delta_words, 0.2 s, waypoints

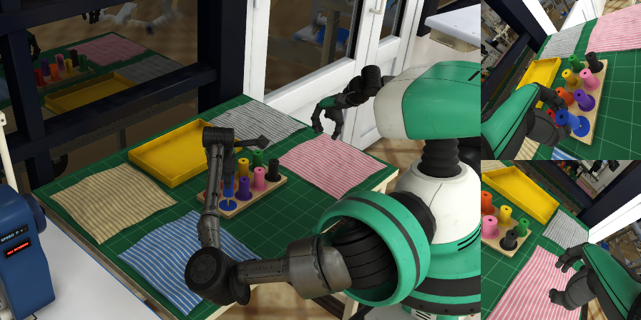R 276 814 1334, 1 100 0, -69 1 72, 38, tips 15 20 124, 24 73 125, 7 73 125, -10 41 66, -22 39 60. L 0 861 1157, 5 100 0, 1 0 -100, 23, tips 15 -27 124, 25 -65 126, 6 -65 125, -10 -43 56, -22 -42 51. Base. Camera 1764, 2 57 82, 100 -4 0

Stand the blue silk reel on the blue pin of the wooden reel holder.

R right 0 tipaway 0 open 1t500500500i500500500m500501500r500500500l501500500 L down 7 close 15t501492498i499505499m500503499r500500500l500500500 B500500500
